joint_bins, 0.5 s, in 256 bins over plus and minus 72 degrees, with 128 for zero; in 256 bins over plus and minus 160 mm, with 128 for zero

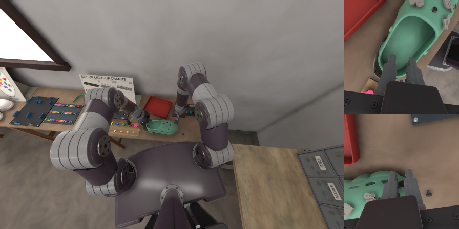R joints -6 36 42 96 44 1 -21, 397 -153 87, 8 2 -100, -31 -95 -5, 14. L joints -9 21 67 71 47 27 -119, 396 63 117, -3 -33 -94, -99 -8 6, 20. Torso joints 808. Base. Head -13 61. Camera 7 -16 886, 47 -11 -87, -23 -97 0

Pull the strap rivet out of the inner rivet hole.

130 86 209 87 100 102 154 1 126 131 120 138 126 117 159 55 133 128 128 128 128 128
